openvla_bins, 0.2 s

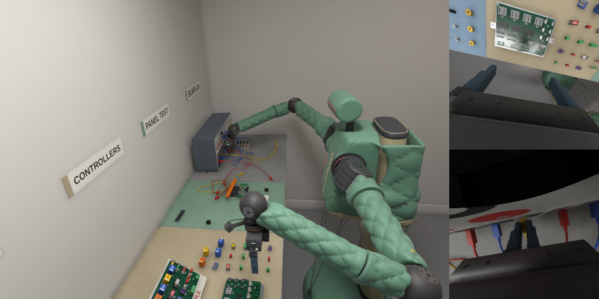R 0 26 2210, -33 82 46, 21 -41 89, 11. L 111 362 976, 10 91 40, 20 -41 89, 110. Base. Camera 987, -10 -91 -40

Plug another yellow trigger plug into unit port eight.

128 128 128 129 129 128 55 128 128 128 128 128 128 255 128 128 128
